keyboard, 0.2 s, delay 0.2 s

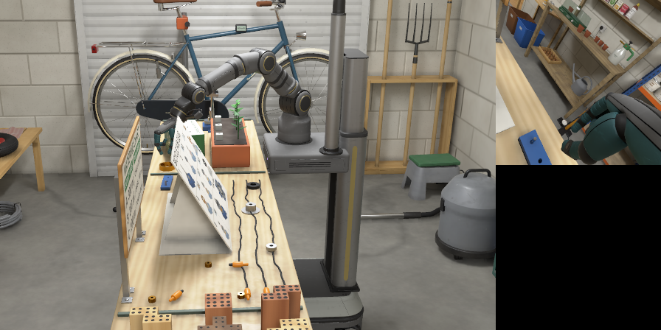R -273 645 1891, 0 99 -13, -91 -6 -41, 7, tips 13 26 104, 13 54 105, 6 37 63. Base. Camera 766, 0 34 94, 100 0 0

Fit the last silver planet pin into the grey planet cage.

> f17 x1
